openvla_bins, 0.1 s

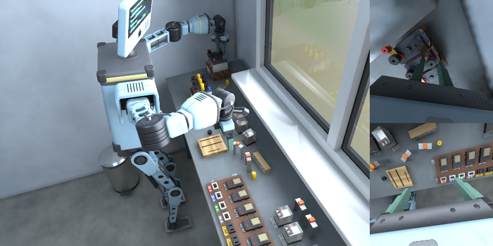R 173 64 1213, 15 74 66, 23 62 -75, 110. L 248 -494 1961, 15 74 65, 82 28 -50, 32. Base. Camera 1113, -15 -74 -65

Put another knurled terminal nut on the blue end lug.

128 128 128 128 128 128 255 127 125 123 128 128 128 73 128 128 128
